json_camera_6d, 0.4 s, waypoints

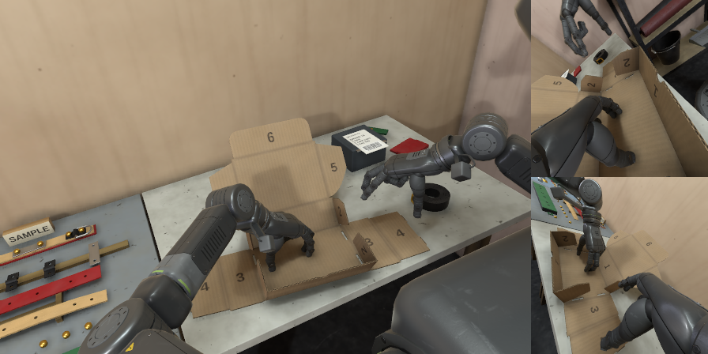R 266 54 814, -10 80 60, -87 -36 34, 96, tips 14 -9 124, 24 102 125, 6 103 125, -10 40 66, -22 39 60. L 53 178 847, 9 80 59, -88 35 -33, 73, tips 14 -3 125, 24 -91 125, 6 -91 125, -10 -40 66, -22 -40 60. Base. Camera 658, -10 -81 -58
{"right": {"position": [0.266, 0.054, 0.814], "rotation": [-0.482, 0.485, -0.730, -0.871, -0.359, 0.336], "gripper": 0.096, "thumb": [0.014, -0.009, 0.124], "index": [0.024, 0.102, 0.125], "middle": [0.006, 0.103, 0.125], "ring": [-0.010, 0.040, 0.066], "little": [-0.022, 0.039, 0.060]}, "left": {"position": [0.053, 0.178, 0.847], "rotation": [0.470, 0.487, -0.736, -0.878, 0.347, -0.330], "gripper": 0.073, "thumb": [0.014, -0.003, 0.125], "index": [0.024, -0.091, 0.125], "middle": [0.006, -0.091, 0.125], "ring": [-0.010, -0.040, 0.066], "little": [-0.022, -0.040, 0.060]}, "base": [0.000, 0.000, 0.000]}

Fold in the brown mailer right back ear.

{"right": {"position": [0.265, 0.054, 0.817], "rotation": [-0.487, 0.482, -0.728, -0.869, -0.353, 0.347], "gripper": 0.096, "thumb": [0.015, -0.009, 0.124], "index": [0.023, 0.102, 0.125], "middle": [0.007, 0.102, 0.125], "ring": [-0.010, 0.040, 0.066], "little": [-0.021, 0.039, 0.060]}, "left": {"position": [0.081, 0.203, 0.808], "rotation": [0.377, 0.504, -0.777, -0.921, 0.292, -0.258], "gripper": 0.077, "thumb": [0.014, -0.007, 0.126], "index": [0.024, -0.090, 0.126], "middle": [0.006, -0.100, 0.126], "ring": [-0.010, -0.040, 0.066], "little": [-0.021, -0.039, 0.060]}, "base": [0.001, 0.000, 0.000]}
